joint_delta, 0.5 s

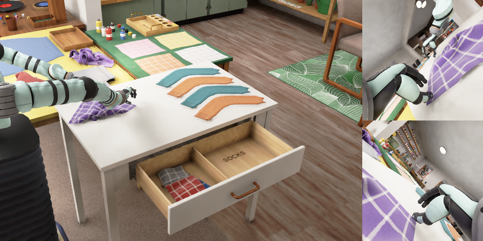R joints 88 9 -119 49 155 31 -46, 670 91 885, 47 27 -84, 71 45 55, 23, tips 13 21 104, 18 58 106, 3 57 105. L joints 29 68 -50 97 -45 2 109, 534 270 871, 41 -29 -86, -71 50 -50, 22, tips 13 -22 104, 17 -57 105, 3 -57 105. Torso joints 287. Base. Camera -39 -1422 1853, 46 70 -55, 84 -54 2

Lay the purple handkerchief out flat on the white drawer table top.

R465489538443426448550499t500500500i500500500m500500500 L497496503497498502497509t500509502i500500500m500499500 B500500500
